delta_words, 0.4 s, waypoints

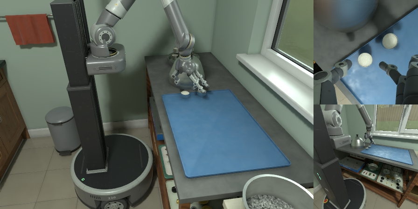R 161 637 1205, 9 99 15, 86 0 -51, 73, tips 0 -49 176, 30 119 162, 0 47 178, -30 122 160. Base. Camera 1508, -1 54 84, 100 2 0

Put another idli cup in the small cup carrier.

R down 30 cw 1 close 11t500505500i500506494m500495500r500502498 B500500500
